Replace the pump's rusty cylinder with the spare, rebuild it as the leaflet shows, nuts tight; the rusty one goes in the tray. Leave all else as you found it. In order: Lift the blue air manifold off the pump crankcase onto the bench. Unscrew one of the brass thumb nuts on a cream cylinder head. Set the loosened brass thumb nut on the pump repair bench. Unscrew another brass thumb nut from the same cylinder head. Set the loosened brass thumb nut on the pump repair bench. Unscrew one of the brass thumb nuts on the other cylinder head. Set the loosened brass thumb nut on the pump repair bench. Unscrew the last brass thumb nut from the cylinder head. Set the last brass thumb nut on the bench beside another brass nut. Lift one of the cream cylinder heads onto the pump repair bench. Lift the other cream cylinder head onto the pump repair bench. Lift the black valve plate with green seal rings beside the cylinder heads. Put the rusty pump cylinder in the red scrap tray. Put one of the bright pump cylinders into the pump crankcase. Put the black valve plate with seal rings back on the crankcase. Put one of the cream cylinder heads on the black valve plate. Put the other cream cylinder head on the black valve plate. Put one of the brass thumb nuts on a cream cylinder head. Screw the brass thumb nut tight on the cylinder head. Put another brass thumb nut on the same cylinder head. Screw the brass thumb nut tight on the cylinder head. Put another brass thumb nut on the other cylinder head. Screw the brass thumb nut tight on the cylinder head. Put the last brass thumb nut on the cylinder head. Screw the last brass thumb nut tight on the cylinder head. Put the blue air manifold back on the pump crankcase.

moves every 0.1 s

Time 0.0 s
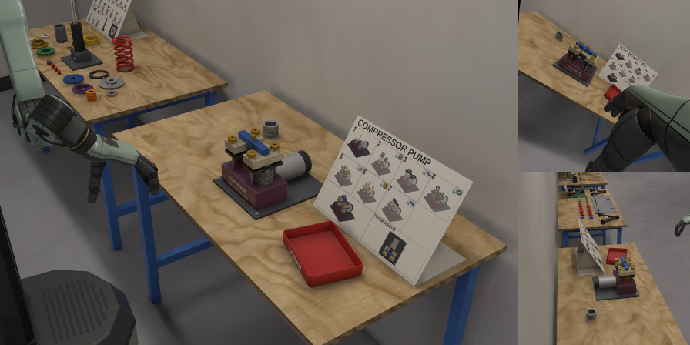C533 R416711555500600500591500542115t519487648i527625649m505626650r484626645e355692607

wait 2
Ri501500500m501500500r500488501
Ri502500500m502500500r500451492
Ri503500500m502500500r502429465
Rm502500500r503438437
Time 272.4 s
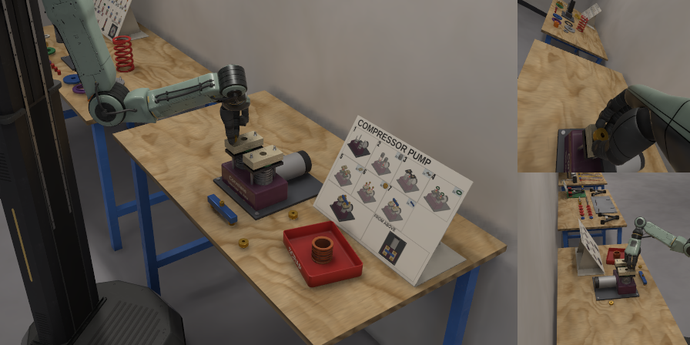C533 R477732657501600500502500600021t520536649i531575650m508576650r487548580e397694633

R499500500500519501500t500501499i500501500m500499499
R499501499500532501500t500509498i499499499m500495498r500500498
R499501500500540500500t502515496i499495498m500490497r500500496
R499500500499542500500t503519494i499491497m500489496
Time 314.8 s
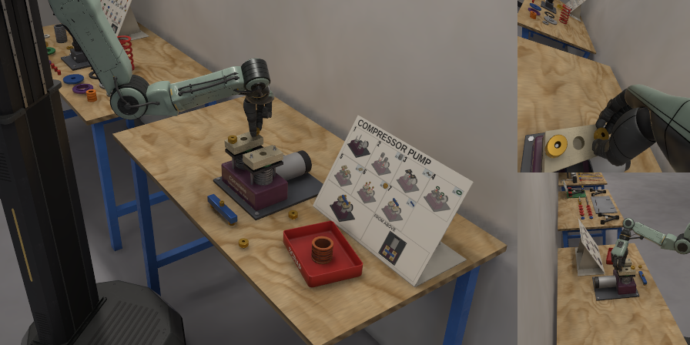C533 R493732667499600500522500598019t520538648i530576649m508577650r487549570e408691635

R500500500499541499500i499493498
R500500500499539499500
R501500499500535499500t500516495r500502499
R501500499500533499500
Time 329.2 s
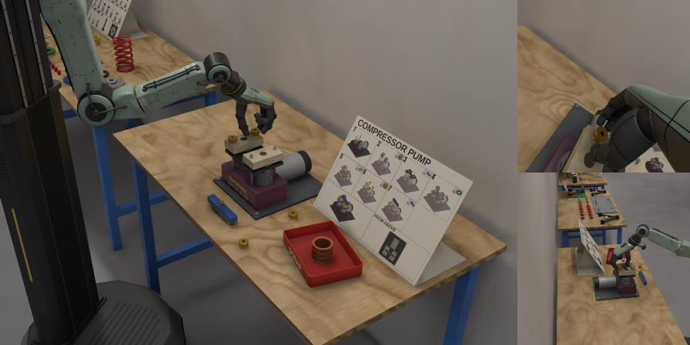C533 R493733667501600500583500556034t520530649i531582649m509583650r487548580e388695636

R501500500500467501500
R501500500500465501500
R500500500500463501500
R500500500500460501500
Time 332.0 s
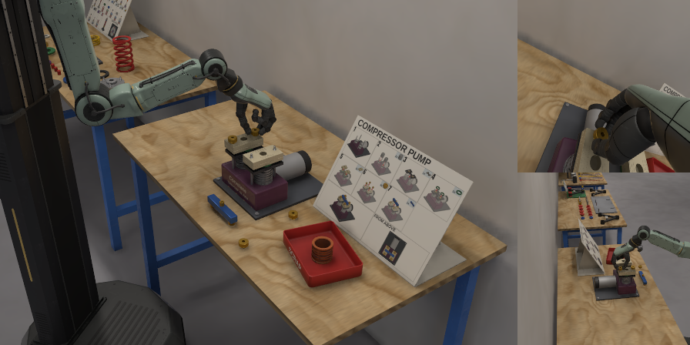C533 R493733668499600501598500521018t521538648i532575650m508575650r486552567e384696636

R500499498499530499500
R500499498499530500500
R500499498500531500500t498517495
R500500498500532500500
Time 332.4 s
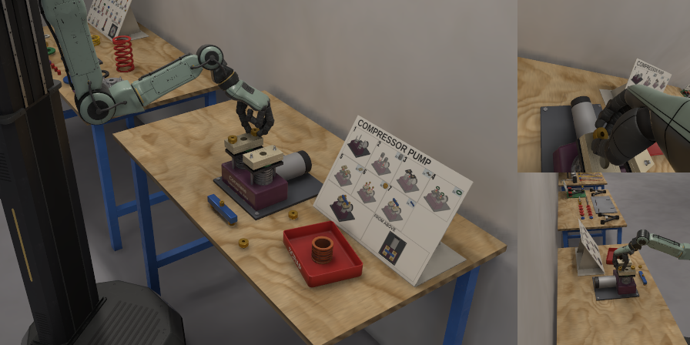C533 R494733668501600501597500475018t522538648i532575650m508575650r486552567e385696638

R500500498499534501500
R500499498499537501500
R500499498499539501500
R500499498500538501500
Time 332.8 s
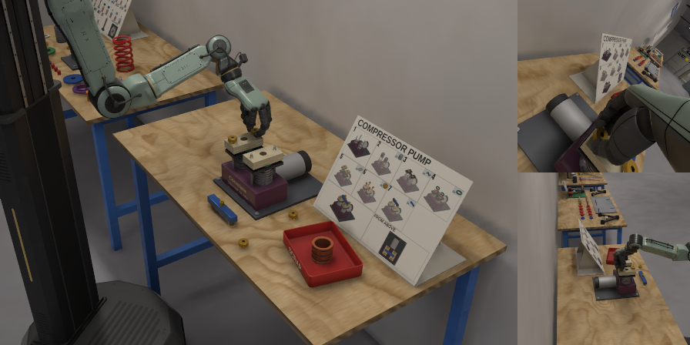C533 R494733668501600500569500428018t521537649i531574649m508574650r486552567e395694645

R499499497500535501500
R499499497499526501500t499509497i499496499m500496498
R499499497499514502500t501500500i500501500m500501500
R499499497499498501500
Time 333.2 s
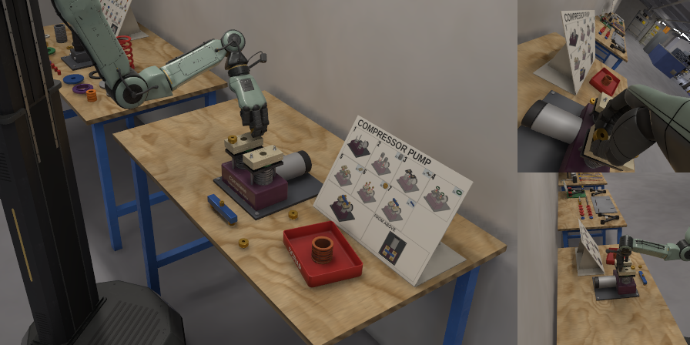C533 R494733668501600500537500407020t521535649i531574649m508575650r486552567e405690651

R498500498500481501500t501500500i500502500m500501500
R498500499500469501500i500502500m500502500
R499501499500463501500t499500499i500502500
R499501499500461500500t499497499i500505500m500505500r500500501
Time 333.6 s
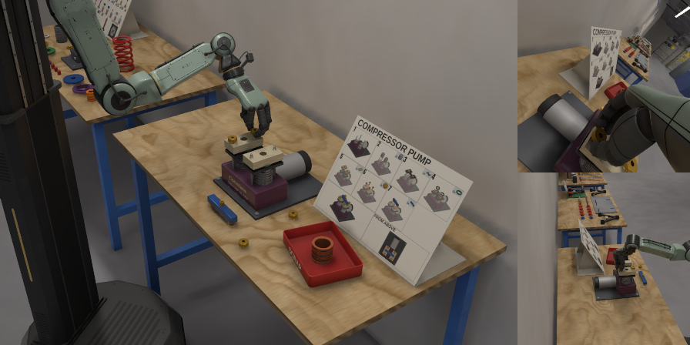C533 R494732667500600500570500429024t522534649i531576649m508576650r486552567e396693645

R499501499500462500500t498495499i500506500m500506500r500498505
R500500500500464500500t497495500r500499506
R500500500501465500500t498498500r500499506
R499501500501467500500r501499506
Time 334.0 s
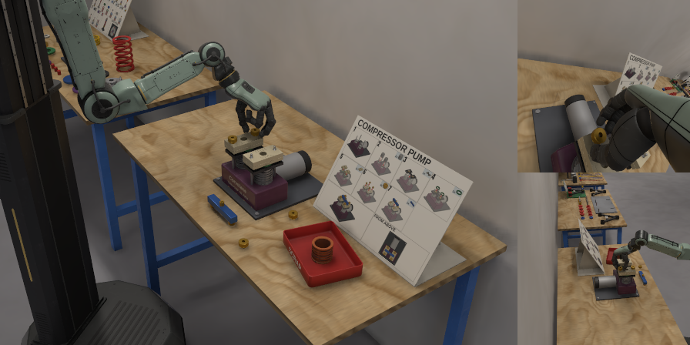C533 R494732667500600500597500475034t520529648i531582649m508582650r486551573e386695639

R499501500500469500500r501499505
R500500500500469499500r501498505
R500500500501469500500r500499503
R500500500501470500500
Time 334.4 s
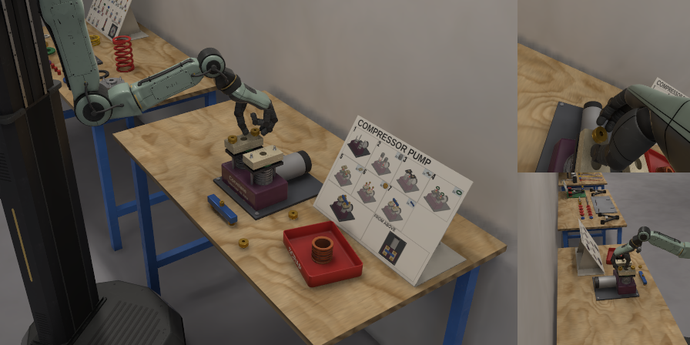C533 R493733667500600499598500522034t519529648i531582649m508582650r487549579e384696636

R500500500501470500500
R500500500501469500500
R500500500500469500500
R501500500500468500500
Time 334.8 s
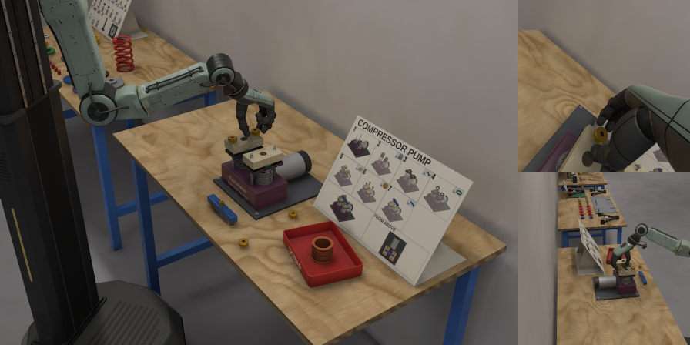C533 R493733667501600499577500564034t519529648i531582649m508582650r487549579e390695636

R500500500500466501500
R500500500500463501500
R501500500501460501500
R501500500501457501500
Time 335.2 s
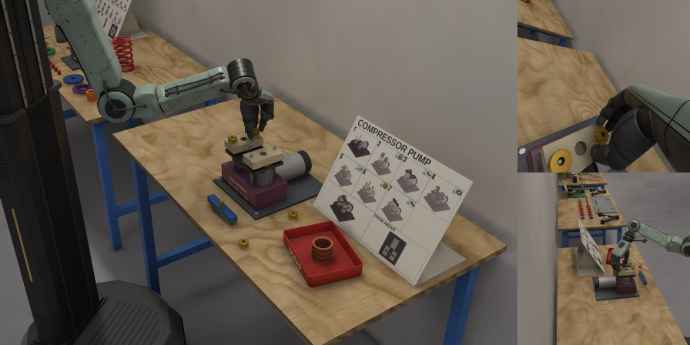C533 R494733667501600500531500595034t519529648i531582649m508582650r487549579e404692635

R500499500500458501500t500502500i499499500m500498500
R500499500500462501500t500505500i499495500m500494500
R500499500500470501500t500508500i499492500m500491500
R500499500499483501500t500510500i500491500m500495500
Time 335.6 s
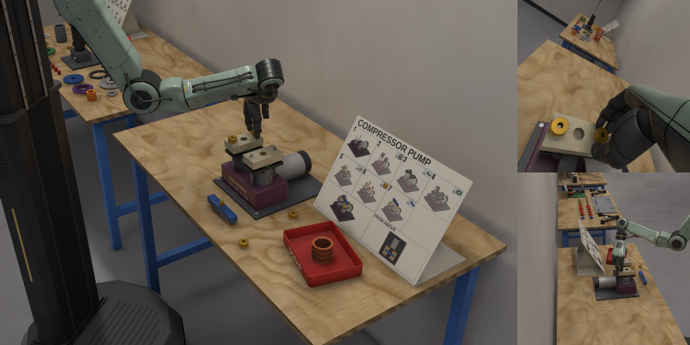C533 R494733667501600501476500597025t520534648i531578649m508577650r487549579e420686636

R499499500499499501500t500503500i500497500m500501500
R499500500500516501500t500500499i500501500m500498499
R499500499500530500500t501507498i499498499m500494498r500500498
R499500499500539500500t502515496i499494498m500490497r500500496
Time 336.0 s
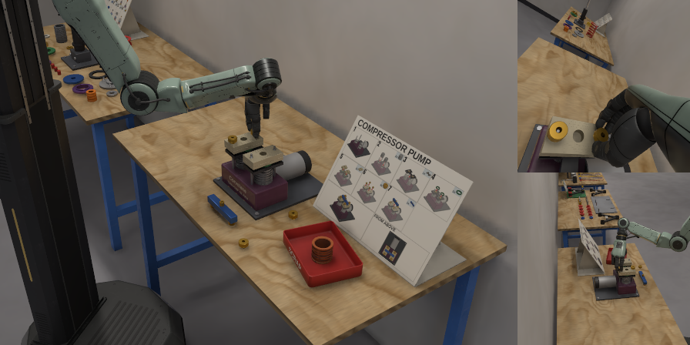C533 R494733667500600500495500600022t519536648i531576650m508577650r487549579e415688635

R500500500500543500500t502516496i499492498m499489496
R500500500500543500500t502515496i499492498m499487496r500500496
R500500500500542499500i499492498r500500497
R500500499500538499500t502515496r500500497
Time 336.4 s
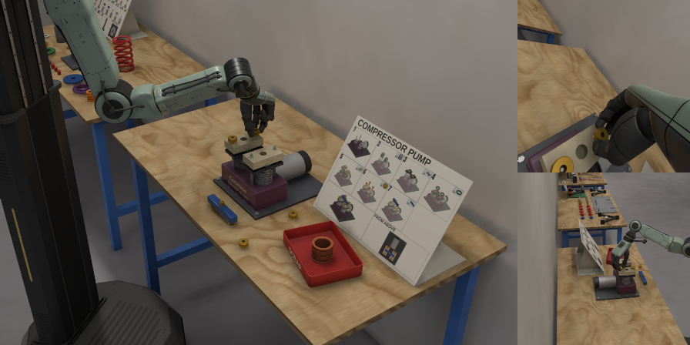C533 R494733668499600500556501583018t520538648i531574649m508575650r487549574e398694635

R500500499500535499500t502516495r500501497
R500500499500533499500
R500500499499532499500r500501497
R500500499499531499500
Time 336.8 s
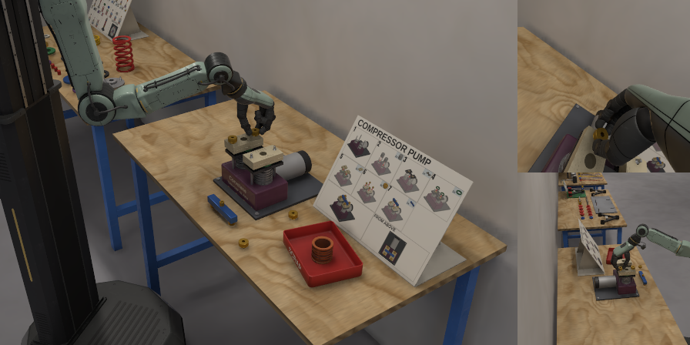C533 R493733668499600500589500545018t520538648i531575650m508575650r487550571e386695636

R500500499500530499500r500501497
R500500499500530500500
R500500498499530500500
R501500498499530500500i498492497r500501499
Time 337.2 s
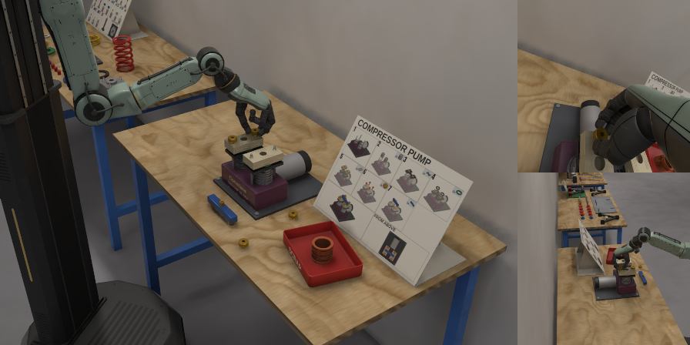C533 R493733668500600500600500501017t520538648i532575650m508575650r487551568e384696637

R500500498499531500500
R500500498500533500500
R500500498500534501500
R500500498499536501500
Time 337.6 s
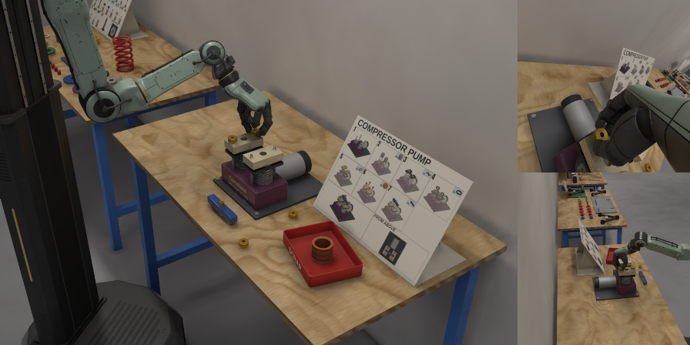C533 R494733668501600501588500453017t519538648i531574649m508574650r487552567e389695641

R500500498499538501500
R499500498500539501500
R499500497500537501500
R499500497499529502500t503510497i499496499m500494497
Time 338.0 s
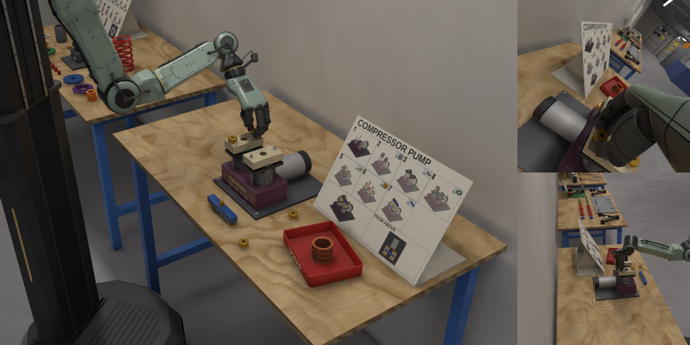C533 R494733668502600501550500413018t516537648i531573649m508574650r487552567e401692649

R498500497499517502500t502502500i499500500m500499500
R498500497500507501500t502500500i500502500m500501500
R498500498500502501500
Rt502501500i500501500m500502500
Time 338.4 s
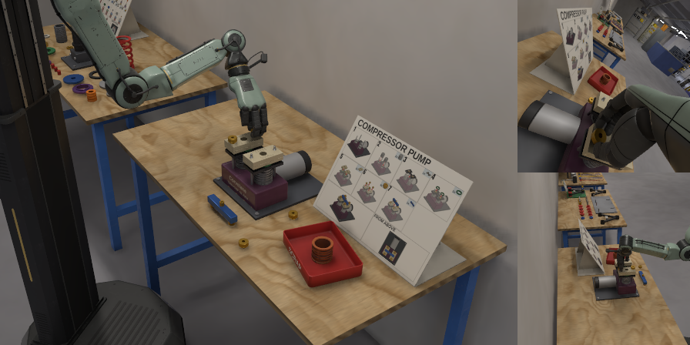C533 R493733667501600500536500407022t517534648i531575649m508575650r487552567e405690651

Rt501501499i500501500m500502500
Rt500498499i500505500m500505500
Rt502493500i500509501m500509500r500498505
Rt503492501r500497507
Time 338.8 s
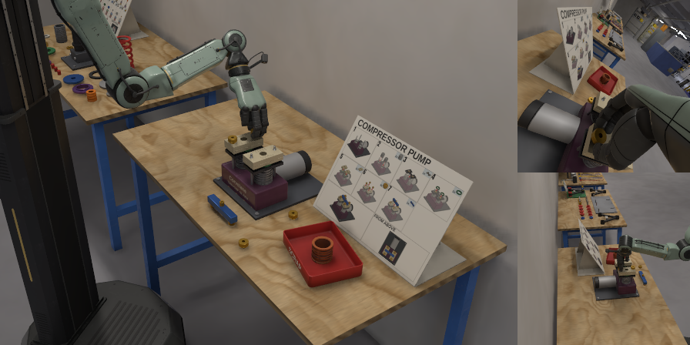C533 R494733667500600500536500407029t517532648i531579649m508580650r487551568e405690652

Rt502494501r500498509
R500496501t501499500r500499507
R500488501500497500500t500501500r500500505
R500479498500493500500
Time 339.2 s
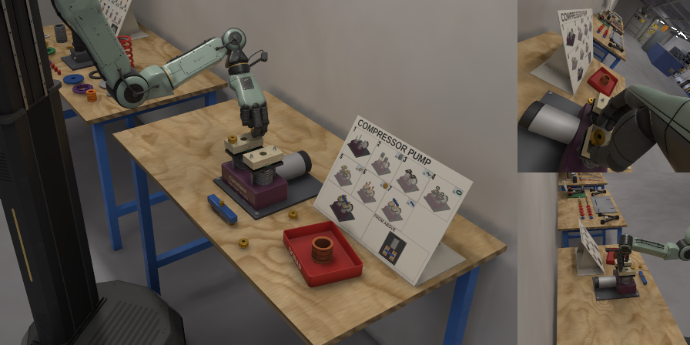C533 R494730667500600500537500407039t519527648i531584650m508585650r487549578e405690652

R499471491500490500500
R498472480500488500500r500500501
R497484463500486500500
R496495450500484500500
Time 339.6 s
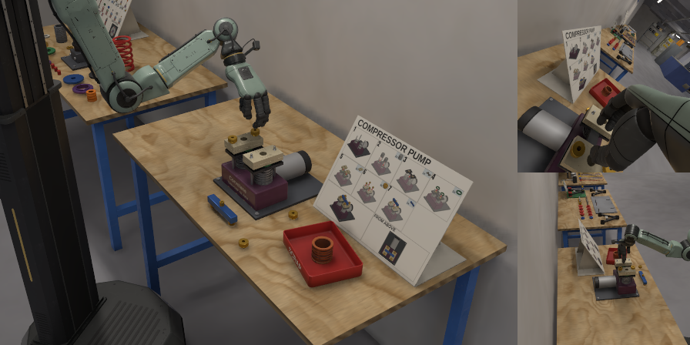C533 R493720658500600500554500416038t519527649i531584650m508585650r487549580e400692646

R495500444500483500500
R495500444500484500500
R495500447499485500500
R495500450499485499500
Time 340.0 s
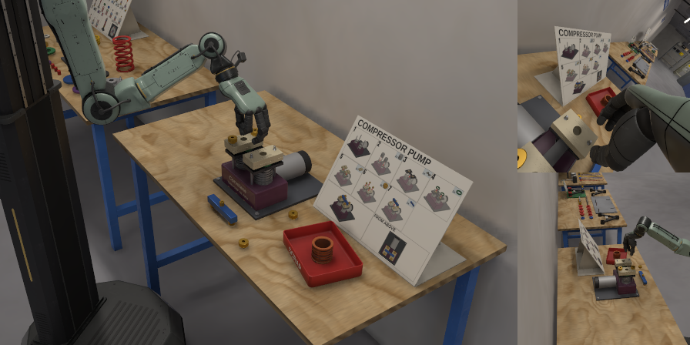C533 R491720634499600501573501432038t519527649i531584650m508585650r487549580e388695637

R496501452499486499500
R496501452499486499500
R496502453500486499500
R496504454500487500500
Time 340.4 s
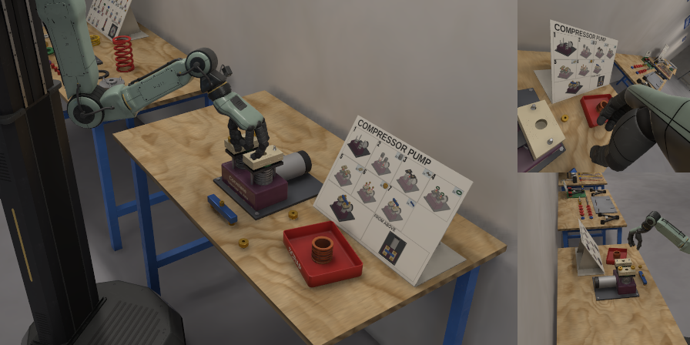C533 R489720613500600501586500450038t519527649i531584650m508585650r487549580e382696634

R496509454499487500500
R496518454499485499500
R497527458499484499500
R497538465499484500500
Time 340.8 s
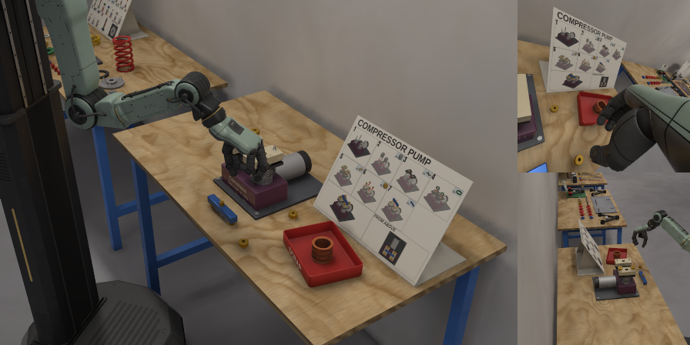C533 R487728594500600501596500471038t519527649i531584650m508585650r487549580e382696632

R498547475499484500500
R499553485499484499500
R499555494500484499500
R499555499500484500500
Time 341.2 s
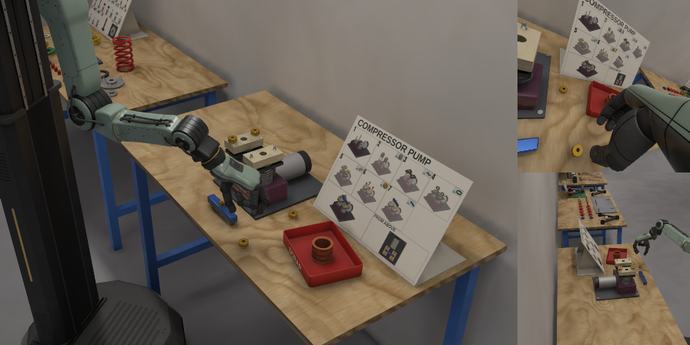C533 R486750586500600501600500495038t519527649i531584650m508585650r487549580e384696629

R500549501499486500500
R500536501499491500500
R500522501500495500500
R500511501
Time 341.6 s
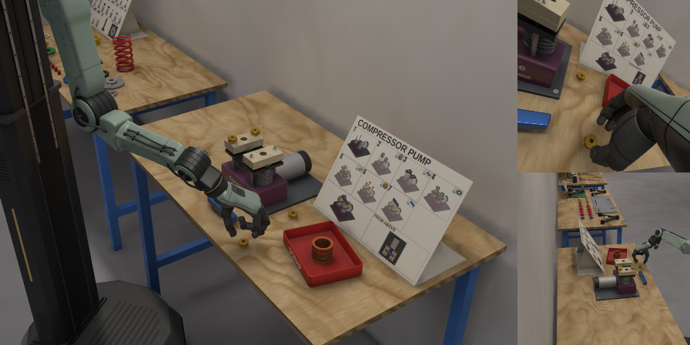C533 R486766586500600500599500511038t519527649i531584650m508585650r487549580e387695626

hold
hold
R498503501
R498507501
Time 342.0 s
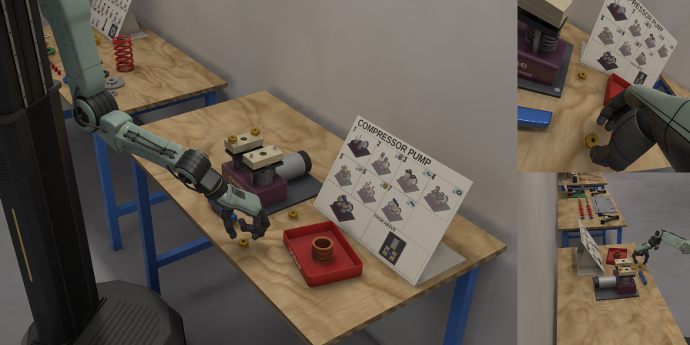C533 R486768586500600500599500511038t519527649i531584650m508585650r487549580e387695626

R498509500
R499510500t500502500i500498500m500498500
R499512500t500505500i500495500m500494500
R500512500t500508500i500491500m500491500
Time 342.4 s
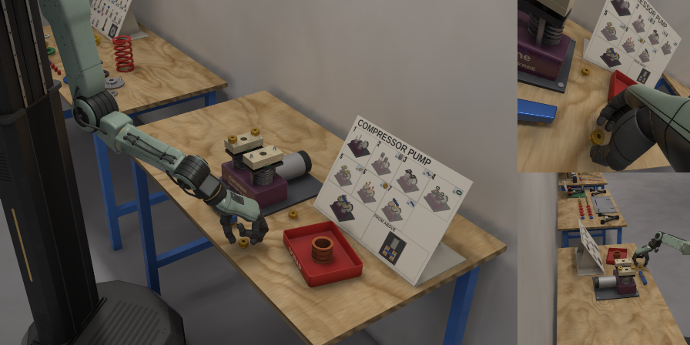C533 R485772586500600500599500511034t519529649i531582650m508583650r487549580e388695626

R500508500t500510500i500489500m500489500
Rt500509500i500495500m500494500
Rt500499500i499500500m500496500
Rt501505498i499496498m500498498r500500499
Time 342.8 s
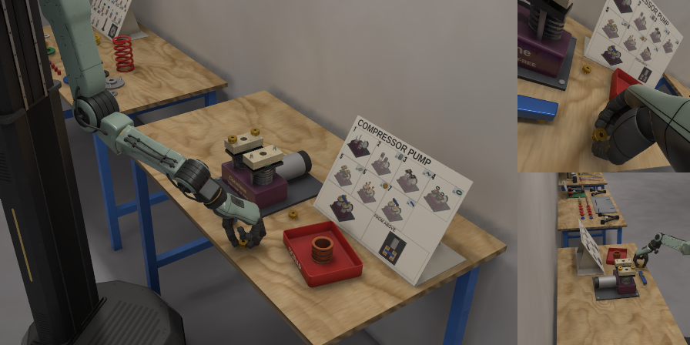C533 R485774586500600500599500511021t519535649i531576650m508574651r487549580e388695626

R500499500t501511497i498492498m500495497r500500496
R500493500500497500500t501513496m500495497
R501484500500493500500t501513496i499493498m500495498r500500496
R500473500500489500500i499492498m500494498r500500497
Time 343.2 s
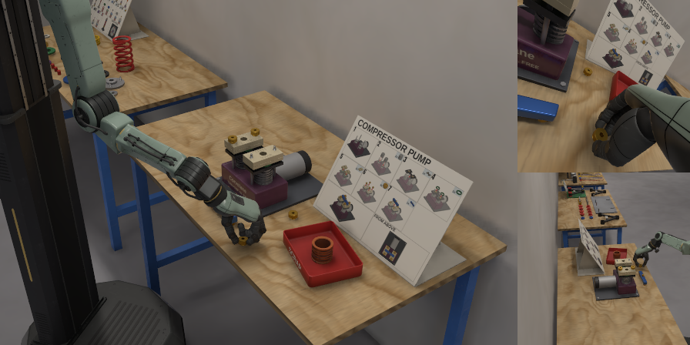C533 R486771586500600500599500516019t519536648i531574650m508573649r487549576e388695625

R500464500500485500500t501513497r500500497
R500458500500483500500t502515496i499491497m500493497r500500497
R500455500500481500500t502517495i499490497m499492497r500501497
R501454500500480501500t502518495i498490497r500501497
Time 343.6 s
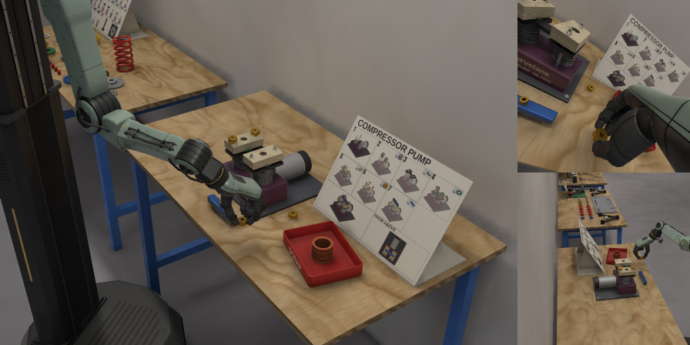C533 R485754586501600499592499540018t519536648i531574650m508573649r487549572e391694623

R501453502501480501500r500501497
R501454508501481501500m500492497r500501497
R502456514501481501500
R503461523501480501500
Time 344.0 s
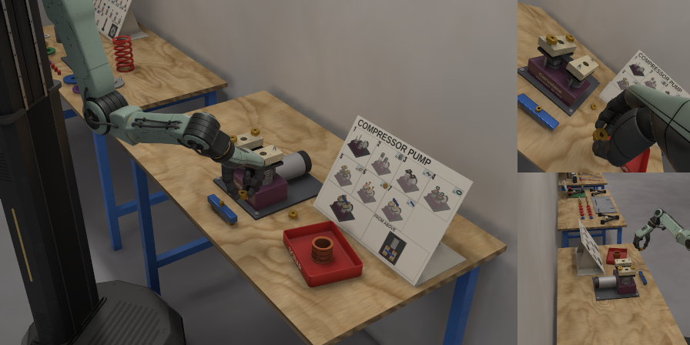C533 R486734590501600499576500565018t519537648i531574650m508573650r487550568e398692618

R504466530501480501500r500501499
R505474537500480501500
R505482542500480501500
R505490545501481501500
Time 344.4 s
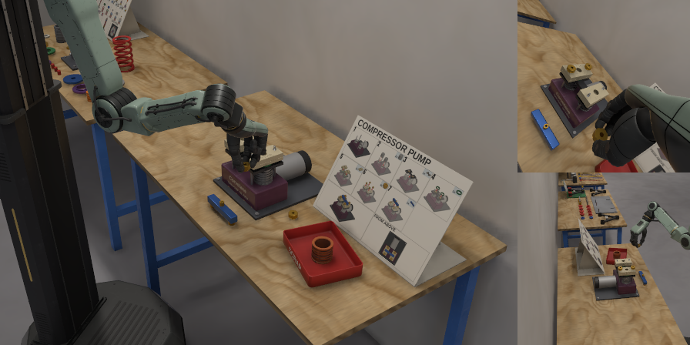C533 R488722605500600499554501584018t519537648i531574650m508573650r487551567e405691618

R505494546501481501500
R505497547501480500500
R505501546501480500500
R505507541501482500500
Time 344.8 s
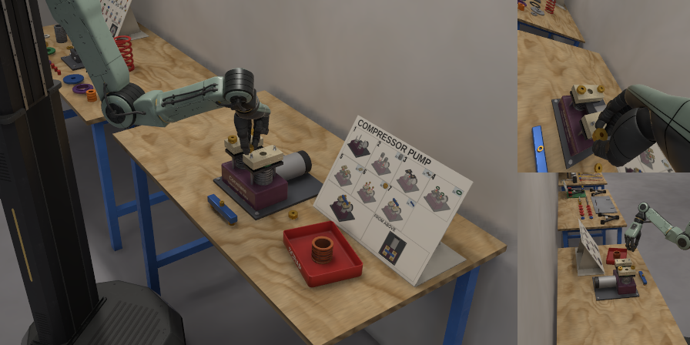C533 R490721625500600499526501596018t519537648i531574650m508573650r487551567e410689622

R505512534501483500500
R502515521501488500500
R500515507501493500500
R500510500
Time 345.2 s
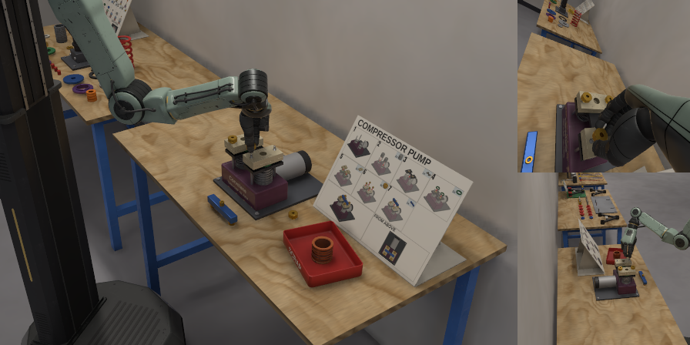C533 R491727635500600499508501600018t519537648i531574650m508573650r487551567e413689625

R500504499
hold
hold
hold
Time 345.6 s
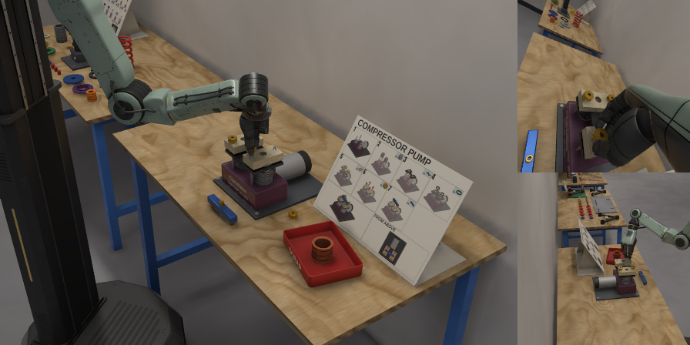C533 R491728635500600500507500600018t519537648i531574650m508573650r487551567e413689625

R500502501
R500505501
R500508501
R500509501500502500500
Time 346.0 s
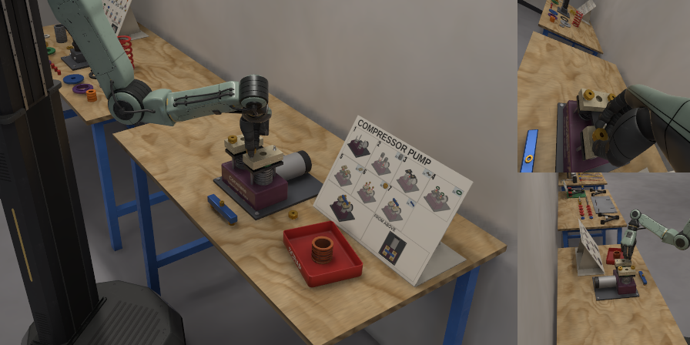C533 R491730635500600500507500600018t519537648i531574650m508573650r487551567e413689625

R500506500500513500500
R500502500500526500500
R500500500500536500500
R500500500500542499500
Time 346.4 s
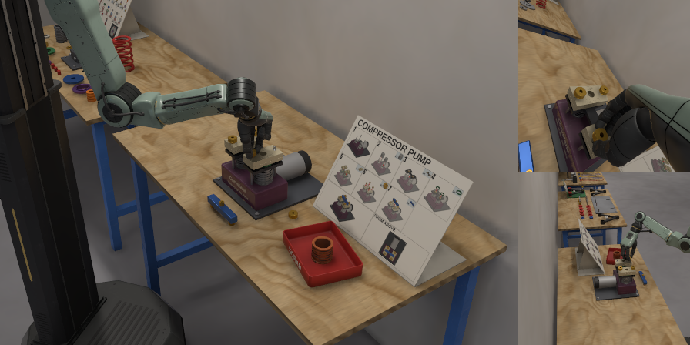C533 R491732635499600500541500591018t519536648i531574650m508573650r487551567e403692627

R500500500500543499500
R501500500500540499500
R501500499500537499500
R501500499499535499500
